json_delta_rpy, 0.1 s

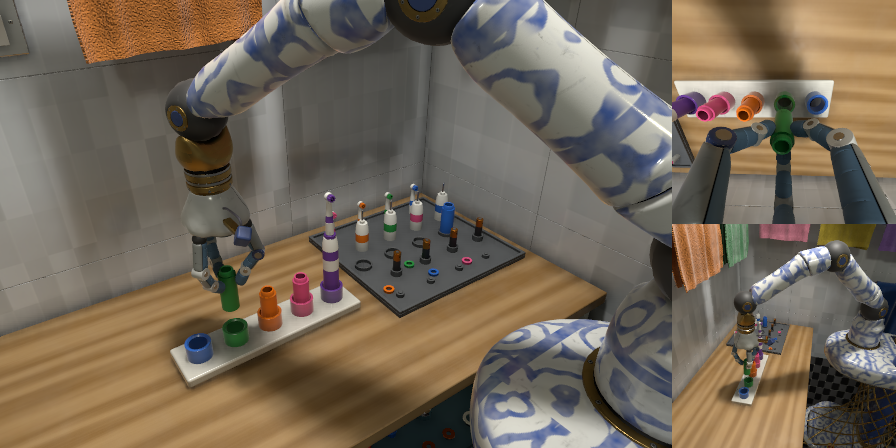R 543 275 133, 0 -1 -100, 50 87 -1, 21, tips 0 -19 146, 15 8 146, -17 9 146. Base. Camera -53 477 567, 72 -48 -50, -56 -83 -2

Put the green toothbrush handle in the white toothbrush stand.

{"arm": {"position": {"x": -0.6, "y": -0.5, "z": -6.8}, "grip": 0.04, "thumb": {"thumb_x": 0.0, "thumb_y": 1.1, "thumb_z": -1.0}, "index": {"index_x": -0.9, "index_y": -1.1, "index_z": -1.0}, "middle": {"middle_x": 0.1, "middle_y": -1.0, "middle_z": -1.0}}}
